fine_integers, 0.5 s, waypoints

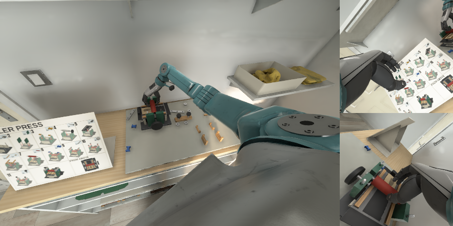R 585 -271 1025, 0 -1 -100, 39 92 0, 41, tips 15 19 125, 23 75 125, 6 75 125. L 449 294 1184, 43 -20 -88, -80 37 -47, 40, tips 15 -19 124, 24 -75 125, 6 -74 125. Base. Head -36 47. Camera 94 -47 1503, 55 -40 -73, -59 -81 0
58451,-27093,102484,6237,30747,-75,4108,1499,1886,12463,2349,7481,12521,606,7506,12538,44936,29366,118429,-15146,23706,-5967,4016,1520,-1939,12442,2364,-7469,12520,618,-7440,12517,0,0,0,-6295,8208

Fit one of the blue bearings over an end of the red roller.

58587,-22932,102992,7753,30231,-120,3914,1492,1924,12462,2347,7435,12519,605,7406,12538,44934,29368,118436,-15146,23706,-5967,3999,1522,-1901,12457,2362,-7398,12567,665,-7444,12538,-7,-17,-2,-6291,8208
